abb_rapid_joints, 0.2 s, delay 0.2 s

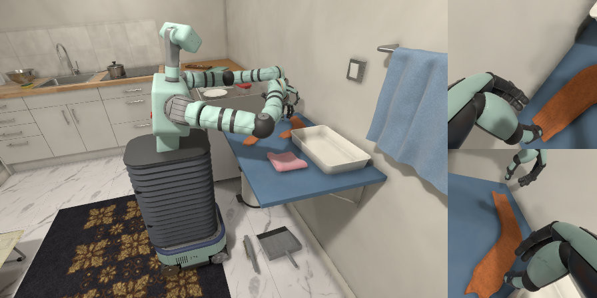R joints 78 52 -52 100 86 -85 63, 593 -108 957, 0 0 -100, 91 41 0, 26, tips 13 20 105, 17 58 105, 3 59 105. L joints 91 28 -55 56 78 -81 59, 711 58 957, 0 -1 -100, -98 17 0, 34, tips 12 -16 105, 18 -63 106, 3 -62 105. Torso joints 193. Base. Camera 68 -1074 1436, 17 84 -52, 97 -23 -7
T_ROB_R: MoveAbsJ [78.2,52.0,-52.3,99.5,85.6,-85.0,63.2], vmax, fine, tool0;
T_ROB_R: g_MoveTo 25.8;
T_ROB_R: Set_thumb [12.7,20.0,104.8];
T_ROB_R: Set_index [17.3,58.2,105.3];
T_ROB_R: Set_middle [3.4,58.6,104.9];
T_ROB_L: MoveAbsJ [90.6,28.4,-54.8,56.4,77.6,-81.4,59.2], vmax, fine, tool0;
T_ROB_L: g_MoveTo 34.0;
T_ROB_L: Set_thumb [12.3,-16.2,104.7];
T_ROB_L: Set_index [17.6,-62.9,105.6];
T_ROB_L: Set_middle [3.4,-62.5,105.1];
Set_torso [193.3];
Set_base [0.0,0.0,0.0];

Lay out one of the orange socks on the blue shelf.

T_ROB_R: MoveAbsJ [77.4,51.9,-52.4,99.4,84.7,-84.3,62.9], vmax, fine, tool0;
T_ROB_R: g_MoveTo 26.0;
T_ROB_R: Set_thumb [12.8,19.8,104.9];
T_ROB_R: Set_index [17.3,58.4,105.4];
T_ROB_R: Set_middle [3.4,58.5,105.0];
T_ROB_L: MoveAbsJ [90.9,27.6,-54.8,54.7,77.4,-80.7,58.1], vmax, fine, tool0;
T_ROB_L: g_MoveTo 34.2;
T_ROB_L: Set_thumb [12.4,-15.9,104.7];
T_ROB_L: Set_middle [3.4,-62.2,104.8];
Set_base [0.0,-0.1,0.0];
